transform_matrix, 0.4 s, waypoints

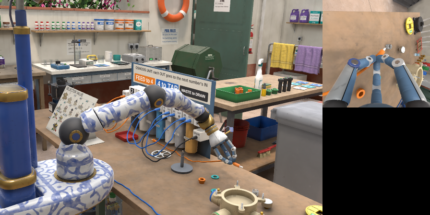R 716 -227 102, 20 -64 -74, -72 -61 33, 2, tips 0 -8 146, 7 3 145, -9 7 147. Base. Camera -477 -1169 741, 61 75 -26, 78 -62 4
matrix: 0.666 -0.718 0.203 0.716 -0.465 -0.612 -0.640 -0.227 0.583 0.332 -0.741 0.102; gripper: 0.002; thumb: 0.000 -0.008 0.146; index: 0.007 0.003 0.145; middle: -0.009 0.007 0.147
base: 0.000 0.000 0.000

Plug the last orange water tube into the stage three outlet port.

matrix: 0.672 -0.702 0.237 0.726 -0.418 -0.624 -0.660 -0.233 0.611 0.344 -0.713 0.158; gripper: 0.000; thumb: 0.000 -0.004 0.144; index: 0.004 0.002 0.144; middle: -0.003 0.002 0.143
